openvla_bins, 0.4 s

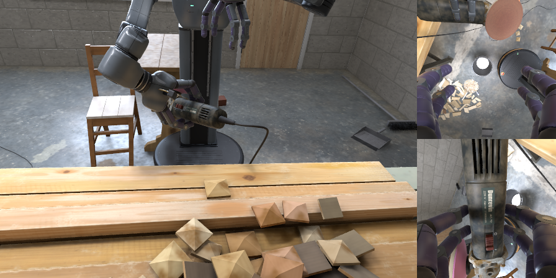R -56 -90 904, 64 34 69, -42 91 -6, 58, tips 22 -39 175, 22 39 175, -22 40 175, -22 -39 176. L 47 -332 945, -8 83 54, -59 -48 65, 127, tips 22 73 176, 22 -73 176, -22 -73 176, -22 73 176. Camera 1420, 4 -82 -57

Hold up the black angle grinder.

153 113 151 167 168 124 73 128 128 128 128 128 128 128 128 128 128 128 128 97 135 142 133 132 121 214 128 128 128 128 128 128 128 128 128 128 128 128
